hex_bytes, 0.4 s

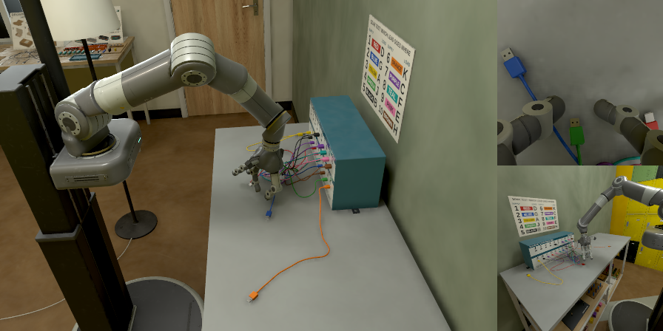R 6 846 1105, -17 98 -3, -62 -8 78, 30, tips 0 -28 176, 30 125 157, 0 25 178, -30 116 165. Base. Camera 893, -3 55 83, 100 5 0

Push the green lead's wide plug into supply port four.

6F87F6870800800800CDE8008008008008008008008008008008137FA800800800
